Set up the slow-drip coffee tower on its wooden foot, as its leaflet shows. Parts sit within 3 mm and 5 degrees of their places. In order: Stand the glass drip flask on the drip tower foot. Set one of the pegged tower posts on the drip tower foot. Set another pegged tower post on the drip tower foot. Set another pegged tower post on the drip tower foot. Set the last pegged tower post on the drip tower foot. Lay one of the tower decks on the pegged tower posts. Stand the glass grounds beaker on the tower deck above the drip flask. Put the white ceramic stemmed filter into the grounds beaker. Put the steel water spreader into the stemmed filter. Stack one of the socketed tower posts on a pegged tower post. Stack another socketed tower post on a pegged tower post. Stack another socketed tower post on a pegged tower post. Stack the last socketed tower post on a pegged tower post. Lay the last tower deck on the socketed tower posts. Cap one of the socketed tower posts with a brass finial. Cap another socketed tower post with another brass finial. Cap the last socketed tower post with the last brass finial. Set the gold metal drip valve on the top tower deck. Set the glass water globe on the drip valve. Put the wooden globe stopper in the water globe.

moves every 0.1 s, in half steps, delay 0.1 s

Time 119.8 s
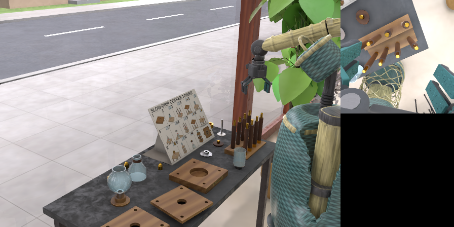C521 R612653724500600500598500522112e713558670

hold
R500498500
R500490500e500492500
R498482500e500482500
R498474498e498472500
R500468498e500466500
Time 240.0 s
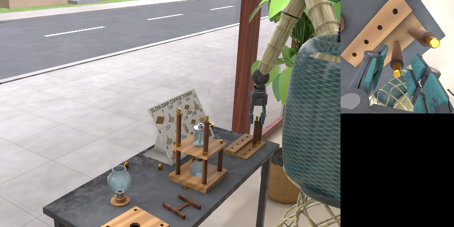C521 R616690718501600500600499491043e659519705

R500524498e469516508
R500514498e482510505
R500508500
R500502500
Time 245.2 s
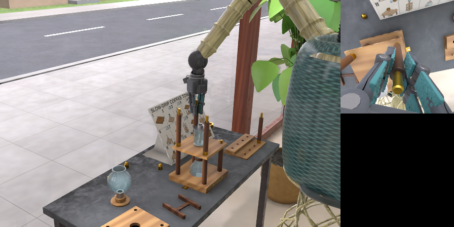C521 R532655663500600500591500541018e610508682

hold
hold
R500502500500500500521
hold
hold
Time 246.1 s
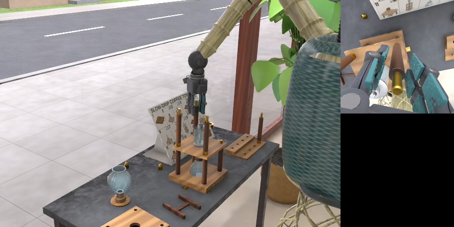C521 R531654663500600500591500541040e610508682

R504416500e556472499
R510420503e560472501
R526444507e558478505
R543472514500496498503e555488511
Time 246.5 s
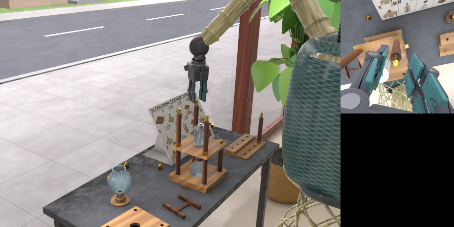C521 R533638663499600500591500541040e622502681

R557492521500492500500e559494517
R569508526500490500500e563500524
R578520530500488500500e565508528
R586530537500486498500e570512530
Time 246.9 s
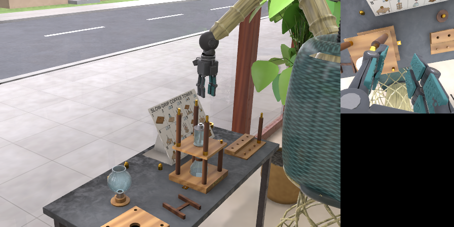C521 R545635668499600500589501546043e635500685

R590534541500486498500e572516532
R586534543500486500500e572520532
R585536547502486500500e574522530
R585536549502486498500e575526526
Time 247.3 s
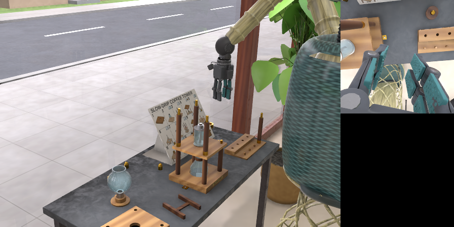C521 R564642677499600499583501555043e652504693

R583536551500486498500e577528526
R579534555500486498500e577530524
R581534557502486498500e577532520
R579536559502486498500e575532516
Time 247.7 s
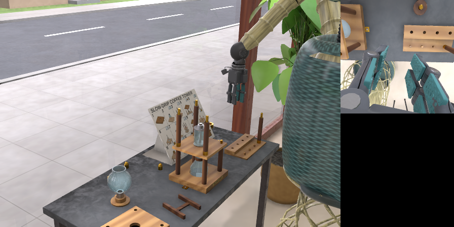C521 R583650688499600499577501564043e670511699

R577536562502486498500e571532514
R572534566502486498500e570532510
R572536568500486498500e548516499
R570536568500486498500e505482484
